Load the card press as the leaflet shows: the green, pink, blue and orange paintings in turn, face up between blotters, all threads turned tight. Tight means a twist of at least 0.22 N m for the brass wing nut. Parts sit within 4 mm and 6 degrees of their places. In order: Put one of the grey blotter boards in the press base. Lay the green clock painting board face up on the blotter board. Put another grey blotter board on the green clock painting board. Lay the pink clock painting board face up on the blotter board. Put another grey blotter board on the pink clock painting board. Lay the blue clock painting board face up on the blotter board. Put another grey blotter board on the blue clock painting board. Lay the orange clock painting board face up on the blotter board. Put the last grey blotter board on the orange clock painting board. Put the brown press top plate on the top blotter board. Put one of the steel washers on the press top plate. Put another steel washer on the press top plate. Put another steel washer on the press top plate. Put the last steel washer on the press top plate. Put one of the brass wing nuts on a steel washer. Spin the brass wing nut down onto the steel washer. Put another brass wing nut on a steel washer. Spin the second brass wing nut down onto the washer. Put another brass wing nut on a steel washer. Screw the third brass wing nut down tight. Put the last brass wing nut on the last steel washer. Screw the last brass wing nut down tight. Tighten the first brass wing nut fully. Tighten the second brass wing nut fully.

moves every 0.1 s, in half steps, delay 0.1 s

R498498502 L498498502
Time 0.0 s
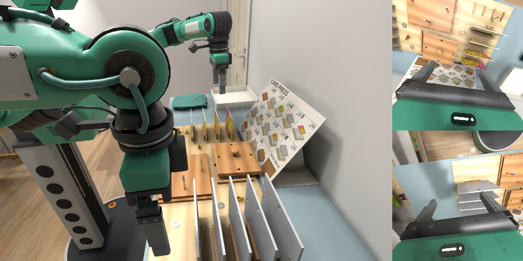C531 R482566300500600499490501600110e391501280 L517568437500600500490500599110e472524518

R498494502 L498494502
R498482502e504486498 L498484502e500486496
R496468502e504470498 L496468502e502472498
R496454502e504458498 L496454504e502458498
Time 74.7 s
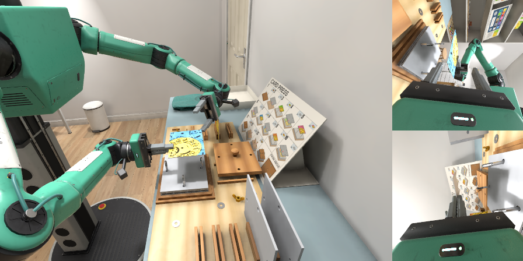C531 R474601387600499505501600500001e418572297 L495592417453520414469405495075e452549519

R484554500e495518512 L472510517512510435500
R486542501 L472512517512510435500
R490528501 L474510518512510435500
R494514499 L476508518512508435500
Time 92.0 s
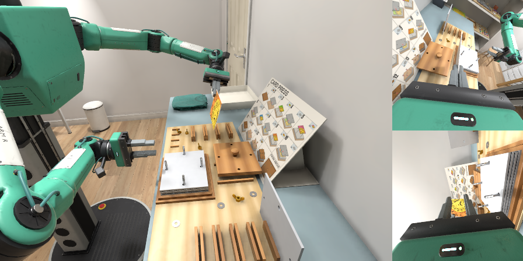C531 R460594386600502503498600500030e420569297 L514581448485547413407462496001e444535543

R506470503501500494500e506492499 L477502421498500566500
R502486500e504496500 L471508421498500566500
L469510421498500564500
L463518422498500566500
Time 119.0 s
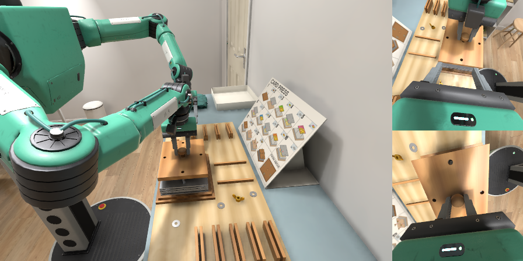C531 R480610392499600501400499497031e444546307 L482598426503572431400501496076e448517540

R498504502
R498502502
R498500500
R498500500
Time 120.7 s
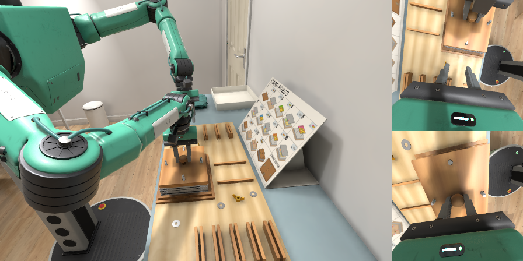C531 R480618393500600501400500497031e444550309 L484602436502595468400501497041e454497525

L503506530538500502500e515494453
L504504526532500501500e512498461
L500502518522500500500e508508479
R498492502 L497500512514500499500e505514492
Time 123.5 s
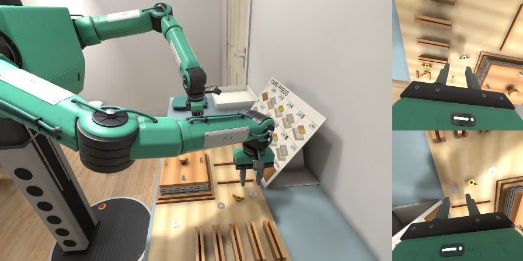C531 R536627368499600500400499497040e454549327 L495613444500600501504501400041e459507513

hold
hold
R498498500
hold
hold
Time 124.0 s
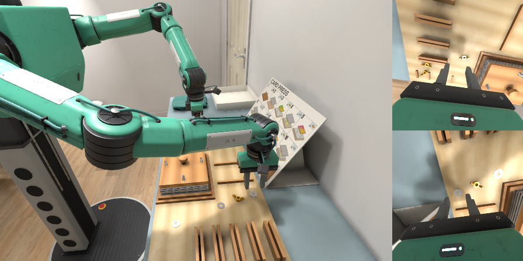C531 R538629367500600500400500497040e455549330 L494613444500600501504501400041e459507513

R498504502
R498512502
R496524502
R496532502
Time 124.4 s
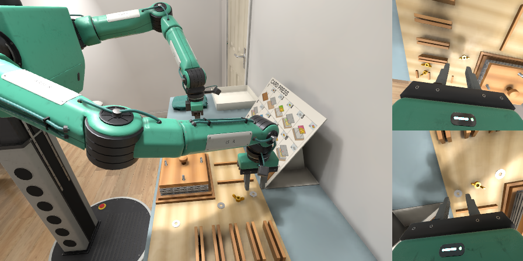C531 R538631367500600500400500497040e455550331 L494613444500600501504501400041e459507513

R496532502
R498526502
R496516500
hold
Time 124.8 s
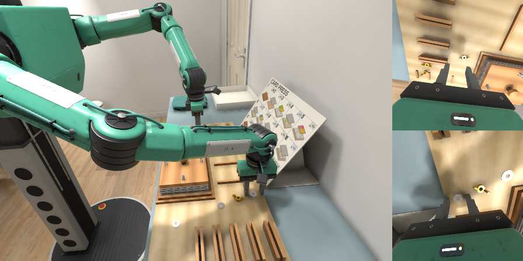C531 R538638367500600500400500497040e455554334 L494613444500600501504501400041e459507513

hold
R496502500500500500481
hold
hold
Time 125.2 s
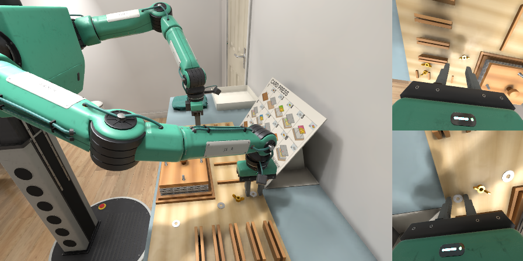C531 R538638367500600500400500497022e455554334 L494613444500600501504501400041e459507513

hold
R498500502
R498496502
R496488502
R489470505
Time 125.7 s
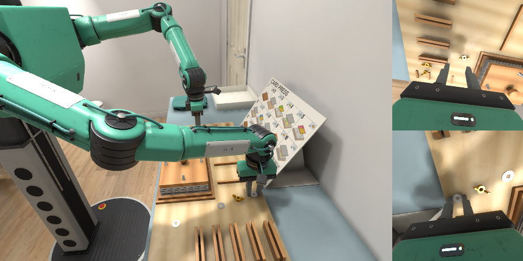C531 R538638367500600500400500497022e455554334 L494613444500600501504501400041e459507513

R481450510e499474472
R464434523
R444428535
R425430547
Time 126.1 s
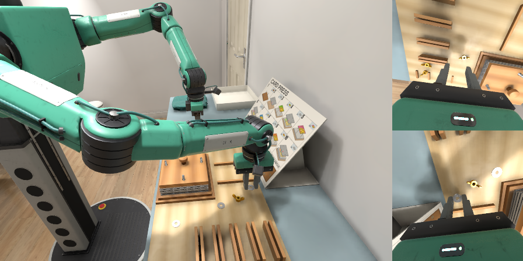C531 R533627370501600500400501497022e453548324 L494613444500600501504501400041e459507513

R412436554
R408442560
R406448561e492486477
R406462563e495490487
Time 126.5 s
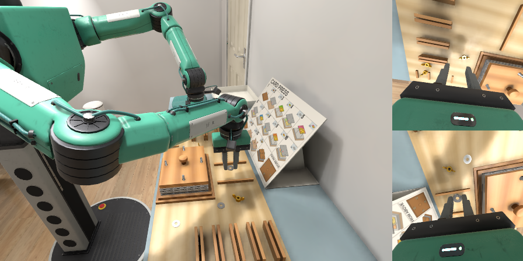C531 R518616380501600500400501497022e451545317 L494613444500600501504501400041e459507513

R410476560e498500498
R425490549e500508504
R444498535e501508506
R468500521
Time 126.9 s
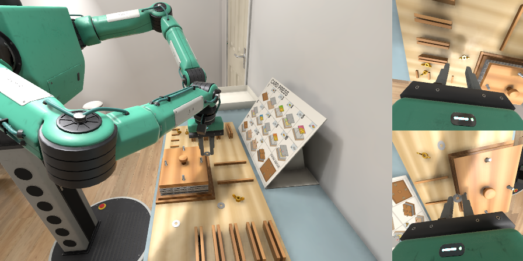C531 R500611392501600500400501497022e450544315 L494613444500600501504501400041e459507513

R485500511
hold
hold
hold
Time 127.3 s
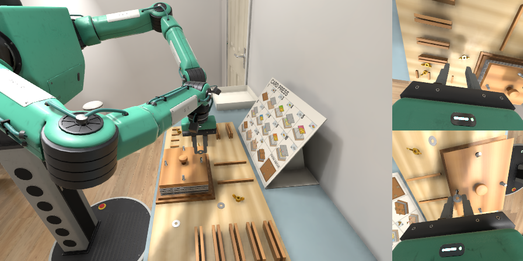C531 R496611394500600500400500497022e450545315 L494613444500600501504501400041e459507513

R498504500
R498512498
R498518496
R498520496
R498518500
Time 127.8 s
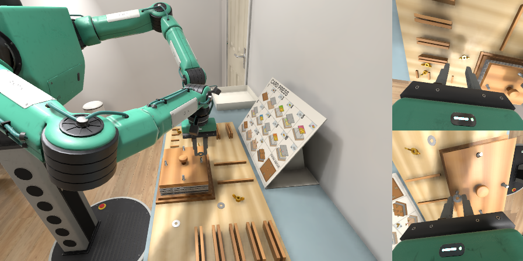C531 R496613394500600500400500497022e449546315 L494613444500600501504501400041e459507513

R498512502
R498508502
R498508500
hold
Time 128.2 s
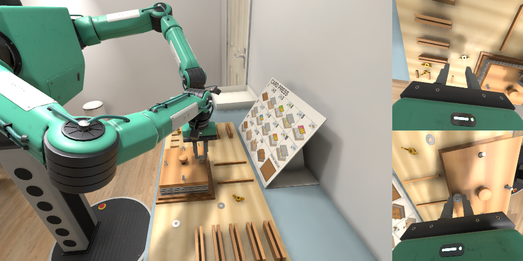C531 R496617394500600500400500497022e449548315 L494613444500600501504501400041e459507513

hold
R498498502
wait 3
R498500500 L499498514
R498504500 L497498530
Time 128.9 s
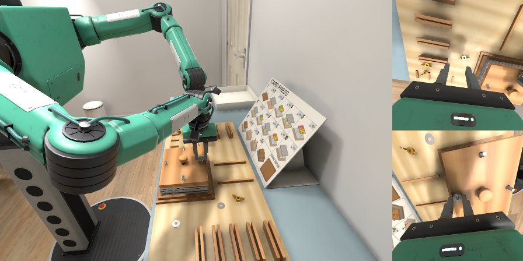C531 R496618394500600500400500497022e449548315 L494613444500600501504501400041e459507513

R498508502 L497498556
R498510502 L495498576
R498510502 L494498580
R498506502 L494498568e478512558
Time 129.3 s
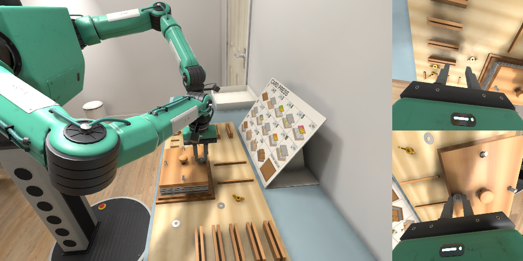C531 R496619394500600500400500497022e449549316 L494613455500600501504501400041e456506522

L496498544e481522548
R498500500502500500514 L498498524e489524529
hold
hold
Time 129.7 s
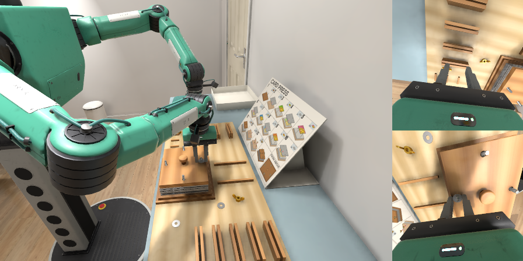C531 R496621394500600501400500497036e448549316 L494613465500600501504501400041e452509532

hold
hold
hold
R498492500498500500504
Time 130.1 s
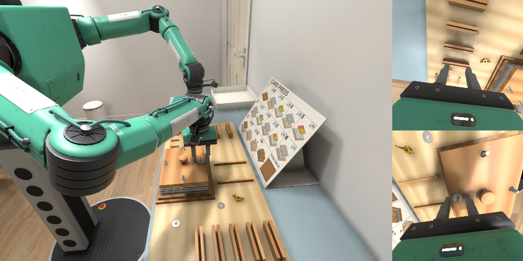C531 R496621394500600501400500497036e448549316 L494613465500600501504501400041e452509532

R498480498
R501466492
R509458471
R519458450
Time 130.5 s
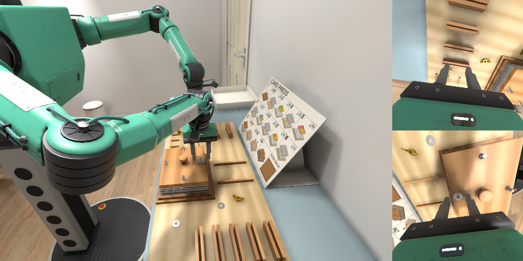C531 R497615391500600500400500497040e448547313 L494613465500600501504501400041e452509532

R530470422
R535484403
R538496395e474480455
R536508399
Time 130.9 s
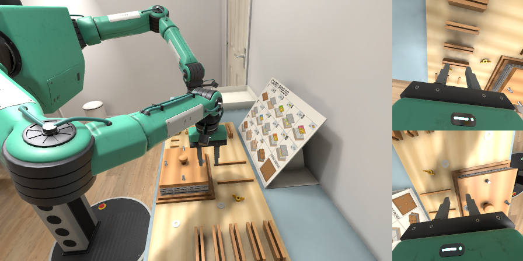C531 R504611372500600500400500497040e443542304 L494613465500600501504501400041e452509532

R530532418
R520558440 L498498502498500500500
R511570465
R506568482
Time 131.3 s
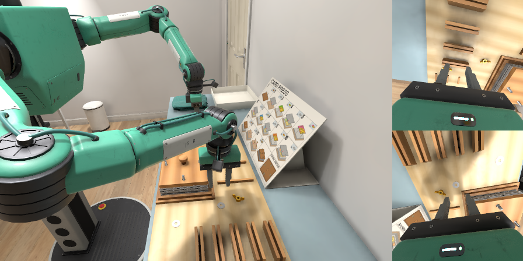C531 R509620359500600500400500497040e440543301 L494613465500600500504500400041e452509532

R501548494500500498500
R498526498
R498508500
hold
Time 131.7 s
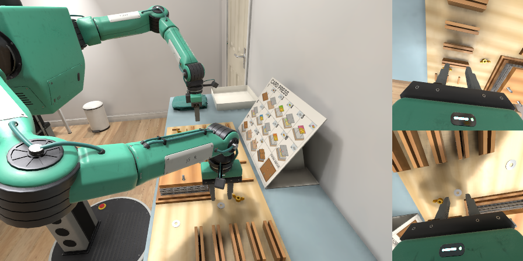C531 R510629357500600500400500497040e439548302 L494613465500600500504500400041e452509533

R498498502
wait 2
R498504502
R498512502
R498524502
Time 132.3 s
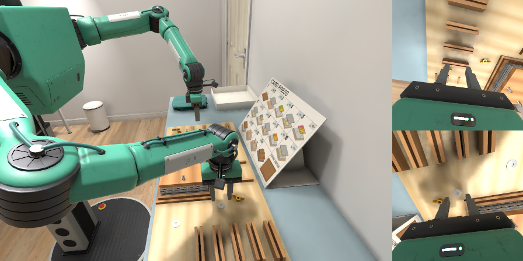C531 R510629357500600500400500497040e439549302 L494613465500600500504500400041e452509533

R500532500
R500532500
R498526500
R498514502
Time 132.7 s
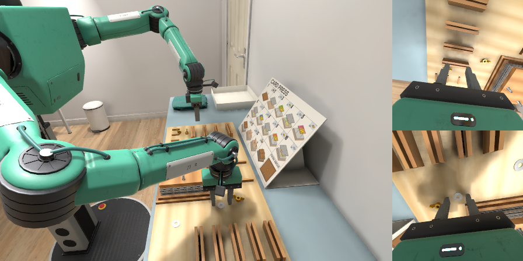C531 R510636357500600500400500497040e439552304 L494613465500600500504500400041e452509533

R498504502
hold
R498500502500500502481
Re507496507
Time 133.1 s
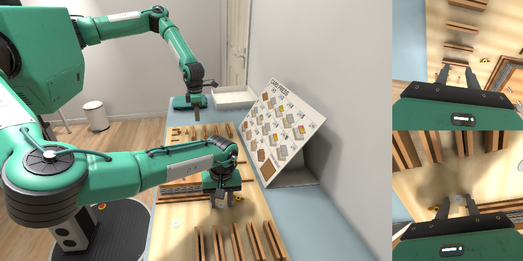C531 R510638357500600500400500497040e439552305 L493613465500600500504500400041e452509533

R498502502500500500500
hold
R496500500
R496496500
